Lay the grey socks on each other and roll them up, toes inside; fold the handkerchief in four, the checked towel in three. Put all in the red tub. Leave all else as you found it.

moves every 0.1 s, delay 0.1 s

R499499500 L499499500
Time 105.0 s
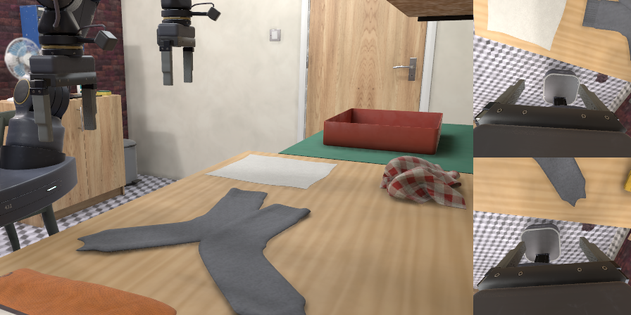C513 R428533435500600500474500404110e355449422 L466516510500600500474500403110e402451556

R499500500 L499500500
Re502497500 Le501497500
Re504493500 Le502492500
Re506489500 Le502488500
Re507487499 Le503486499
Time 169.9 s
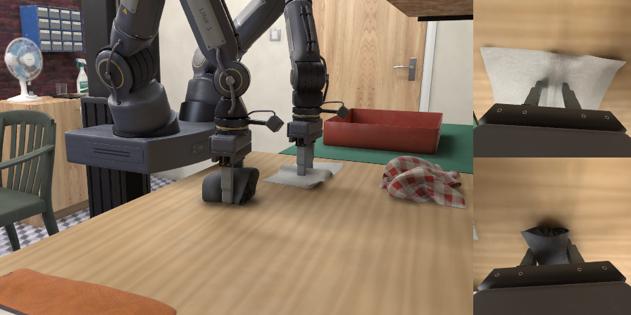C513 R498570460500600500469500405042e467439462 L542571512500600500452500412038e537450561

R499499500500500500490 L499503502500500500490
L499502502500500500490
R499498501 L499500503500500500490
R499498501 L499497503500501500490
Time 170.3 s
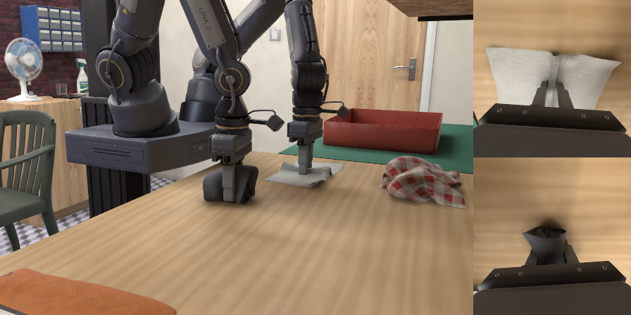C513 R498569460500600501469501405035e467439462 L542571513500600500452500412019e537450561

R499494501 L500493502500501500491
R499491501 L500491501500500500495
R500493501 L499493501500500500495
R500497501 L499497501500500500495
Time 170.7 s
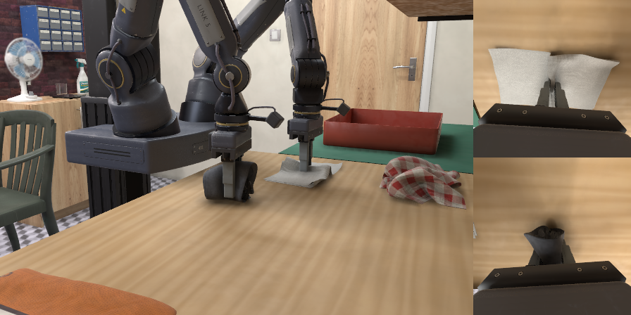C513 R498567460500600501469501405028e465437463 L542569513500600500452500412010e536449562

L499499501500500500495
L500500501500500500495
hold
R499496501 L499496501
R500479501 L499477501
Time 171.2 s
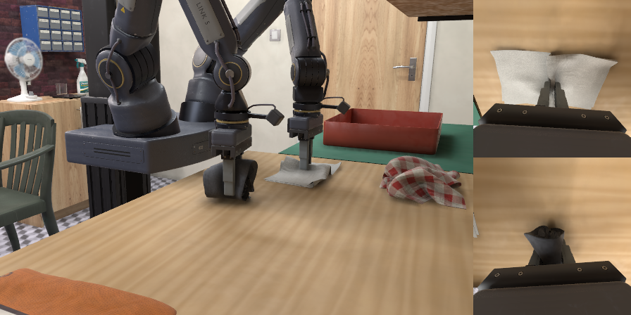C513 R498567460500600501469501405028e464437463 L542568513500600500452500413009e536449563

R500461501 L499457501
R499453501 L498446501
R499456501 L496445502
R500464501 L494445503
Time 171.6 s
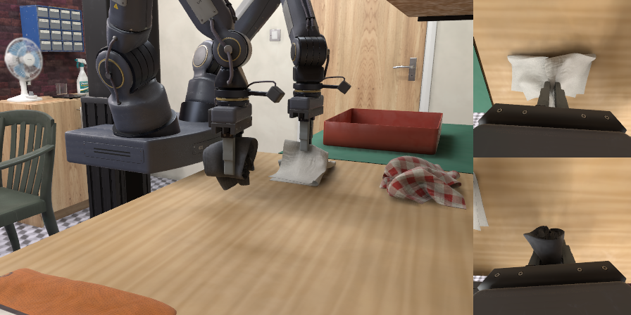C513 R498554460501600500469500405028e452431467 L542554513501600500452500413009e532441570

R500471501 L492444504
R499476500 L491444506
R499481501 L490448506
R500488501 L493467504
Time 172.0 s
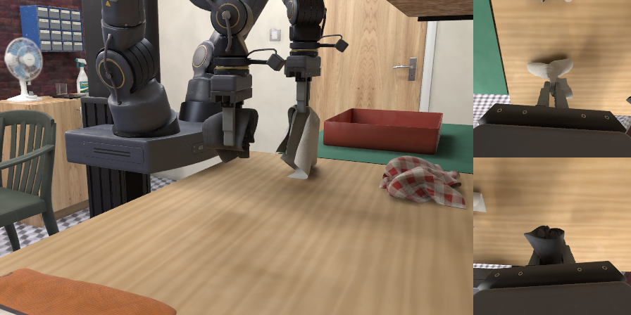C513 R498541460500600500469501405028e442428471 L539530515500600500452500413009e524433582

hold
L500500501
L500500501
hold
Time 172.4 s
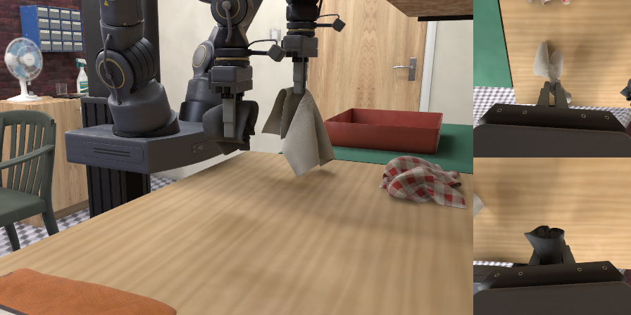C513 R498538460500600501469501405028e440427472 L537522515500600500451500413009e521431585

hold
hold
hold
hold
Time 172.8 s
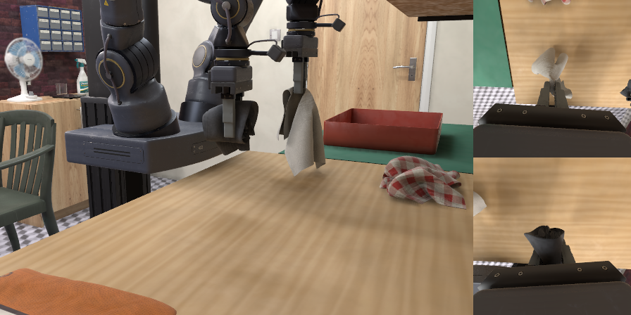C513 R498538460500600501469501405028e440427472 L537522516500600500452500413009e521430585

hold
hold
hold
hold
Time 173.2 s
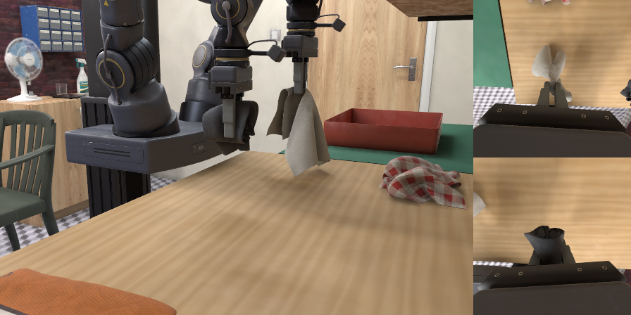C513 R498538460500600501469501405028e440427472 L537522516500600500452500413009e521430585

hold
hold
hold
hold
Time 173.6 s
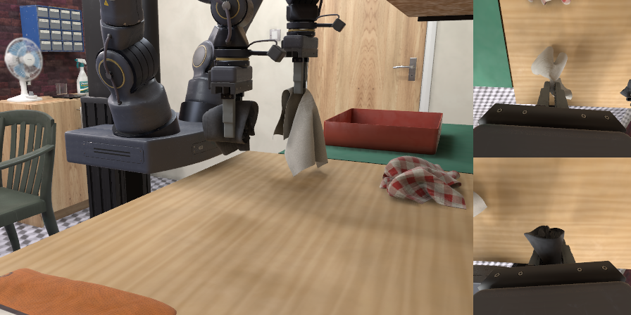C513 R498538460500600501469501405028e440427472 L537522516500600500452500413009e521430585

hold
hold
hold
hold
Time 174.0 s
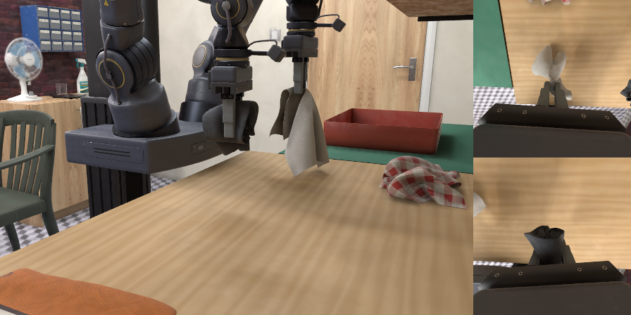C513 R498538460500600501469501405028e440427472 L537522516500600500452500413009e521430585

hold
hold
hold
hold
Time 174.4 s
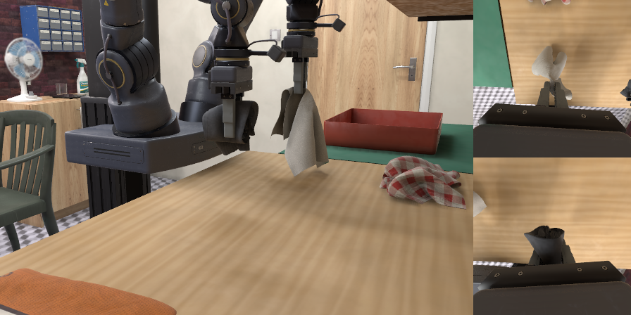C513 R498538460500600501469501405028e440427472 L537522516500600500452500413009e521430585

hold
hold
hold
hold
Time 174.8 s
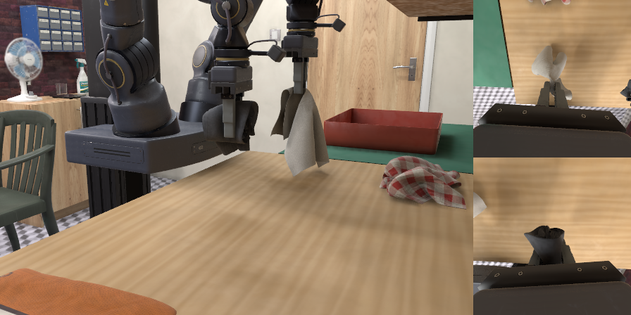C513 R498538460500600501469501405028e440427472 L537522516500600500452500413009e521430585

hold
hold
hold
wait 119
L483494509
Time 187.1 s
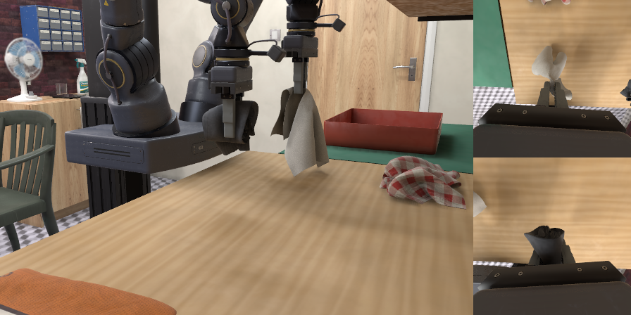C513 R498538460500600501469501405028e440427472 L537522516500600500452500413009e521430585

L469490517
L472495515
L488507507e501500503
R500500500 L508519496500500499500
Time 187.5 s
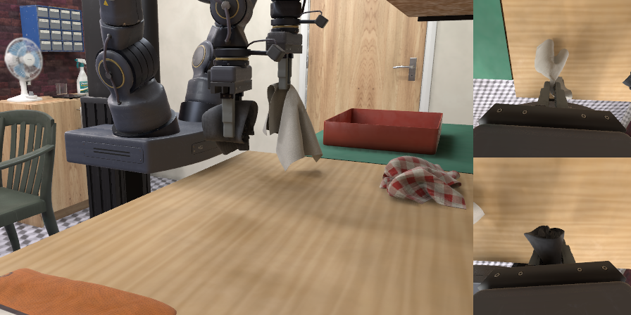C513 R497538460500600500469501405028e440427472 L528520521501600500451500413009e516428590

L523527489
L530529485499500498500
L532528483498500497500
L533528483497500496500
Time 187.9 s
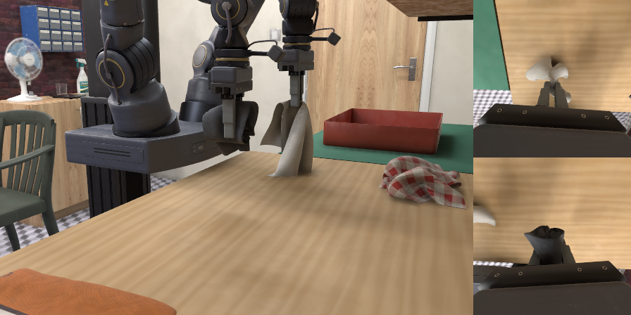C513 R498538460500600501469501405028e441427472 L538531515502600499452501413009e523432583

L532529484497500496500
L530529485498500496500
L527528487498500496500
L525529488498500496500
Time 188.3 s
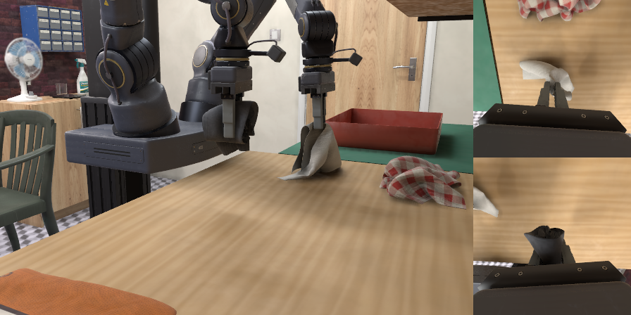C513 R498538460500600500469501405028e440427472 L551544508507600496452500413009e530439574

L524529488498500496500
L523528488498500497500
L523529488498500497500
L523529489498500496500
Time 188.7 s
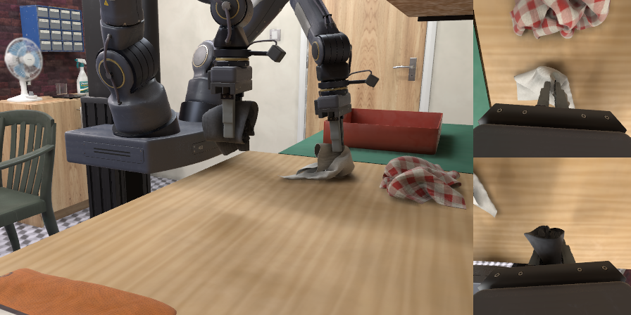C513 R498538460500600500469501405028e440427472 L561556503512599494452500413009e536447565

L522527489498500496531
L514516494
L505505498
hold
